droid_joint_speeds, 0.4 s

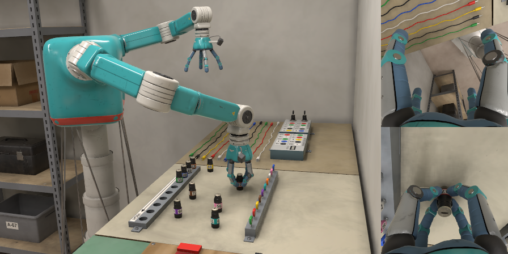R joints 52 62 -69 82 79 -71 -94, 476 -403 26, -1 -1 -100, -57 82 0, 16, tips 0 -15 122, 15 0 122, 0 15 122, -15 0 121. L joints 94 41 -64 90 -80 101 -19, 459 108 341, 0 0 -100, 0 -100 0, 126, tips 0 73 123, 73 0 123, 0 -73 123, -73 0 123. Torso joints 517. Base. Camera 185 -1582 498, 12 97 -23, 99 -13 -5

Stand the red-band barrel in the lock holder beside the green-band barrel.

[0.12, 0.35, 0.17, 0.52, 0.16, -0.29, 0.55, 0.99, 0.000, -0.005, 0.003, 0.011, 0.000, 0.007, 0.000, 0.011, 0.007, -0.011, 0.000, 0.007, 0.00, 0.00, 0.00, 0.00, 0.00, 0.00, 0.00, 0.00, 0.000, 0.000, 0.000, 0.000, 0.000, 0.000, 0.000, 0.000, 0.000, 0.000, 0.000, 0.000, 0.000, 0.000, 0.000, 0.000]
